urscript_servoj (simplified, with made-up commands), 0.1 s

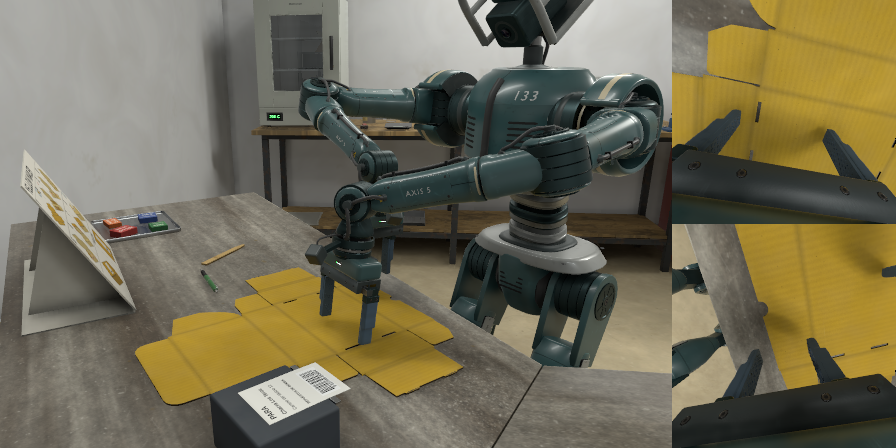R joints 97 24 -112 110 86 -69 -3, 400 -62 50, 7 0 -100, 100 -2 7, 60. L joints 87 16 -104 73 86 -71 58, 552 58 30, 13 -1 -99, -4 -100 0, 110. Torso joints 459. Base. Camera 1037 750 466, -54 -79 -30, -82 57 -1
right: servoj([1.6970, 0.4229, -1.9616, 1.9209, 1.4932, -1.2105, -0.0518])
right: rq_move(116)
left: servoj([1.5242, 0.2745, -1.8206, 1.2808, 1.4928, -1.2310, 1.0050])
left: rq_move(0)
set_torso([0.459])
set_base([0.000, 0.000, 0.0000])

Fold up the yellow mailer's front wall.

right: servoj([1.6942, 0.4216, -1.9631, 1.9199, 1.4905, -1.2086, -0.0507])
left: servoj([1.5090, 0.2112, -1.8279, 1.1509, 1.5368, -1.2299, 0.9359])
set_base([0.000, 0.000, 0.0001])
